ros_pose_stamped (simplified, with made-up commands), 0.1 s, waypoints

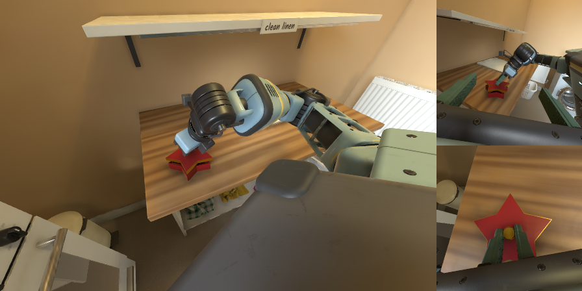R 476 -225 69, 51 2 -86, 2 -100 -1, 20. L 426 82 244, 4 -100 -7, -100 -4 -7, 110. Camera 191 -58 392, 50 -51 -70, -72 -70 0
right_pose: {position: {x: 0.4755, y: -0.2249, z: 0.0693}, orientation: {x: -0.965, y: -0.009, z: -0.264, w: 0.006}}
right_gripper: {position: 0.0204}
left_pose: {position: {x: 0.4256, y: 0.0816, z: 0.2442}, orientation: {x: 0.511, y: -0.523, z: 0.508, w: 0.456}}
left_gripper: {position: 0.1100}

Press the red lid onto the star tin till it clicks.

right_pose: {position: {x: 0.4749, y: -0.2211, z: 0.0677}, orientation: {x: -0.965, y: -0.009, z: -0.263, w: 0.009}}
right_gripper: {position: 0.0000}
left_pose: {position: {x: 0.4253, y: 0.0812, z: 0.2447}, orientation: {x: 0.510, y: -0.524, z: 0.508, w: 0.455}}
